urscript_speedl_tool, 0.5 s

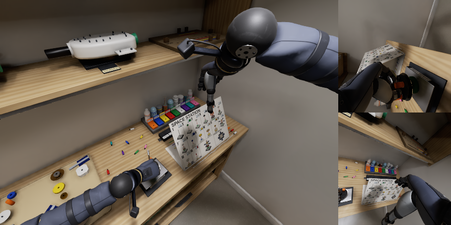R 114 248 362, 0 100 0, -3 0 100, 96, tips 15 -12 123, 21 106 124, 4 106 125, -13 107 122, -28 104 102. L -90 648 326, -18 81 56, -94 3 -34, 15, tips 15 -26 124, 15 -69 125, 6 -43 72, -10 -41 62, -22 -40 57. Base. Head -2 41. Camera 775, 0 65 76, 100 0 0

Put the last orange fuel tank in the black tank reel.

speedl(in_tool([0.000, 0.000, 0.000, 0.00, 0.00, 0.00]), a=5) # right
rq_move(0) # right
set_thumb([0.000, 0.000, 0.000]) # right
set_index([0.000, 0.000, 0.000]) # right
set_middle([0.000, 0.000, 0.000]) # right
set_ring([0.000, 0.000, 0.000]) # right
set_little([0.000, 0.000, 0.000]) # right
speedl(in_tool([-0.029, -0.002, -0.041, 0.00, 0.00, 0.00]), a=5) # left
rq_move(215) # left
set_thumb([0.000, 0.000, 0.000]) # left
set_index([0.000, 0.000, 0.000]) # left
set_middle([0.000, 0.001, 0.002]) # left
set_ring([0.000, 0.000, 0.005]) # left
set_little([-0.001, 0.000, 0.003]) # left
set_base([0.000, 0.000, 0.000])
set_head([0.00, 0.00])
